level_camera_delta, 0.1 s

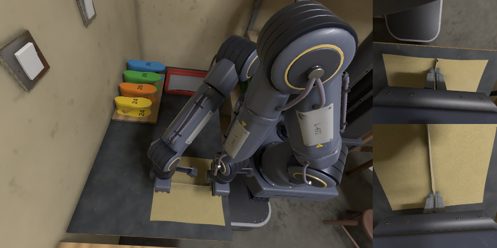R -17 641 222, 0 100 0, -5 0 -100, 2. L 164 641 215, 0 100 0, -6 0 -100, 2. Base. Camera 1414, 8 78 62, 100 -10 0

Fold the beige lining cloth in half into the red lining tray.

R500504500500500500503 L500502500500500500502 B500500500
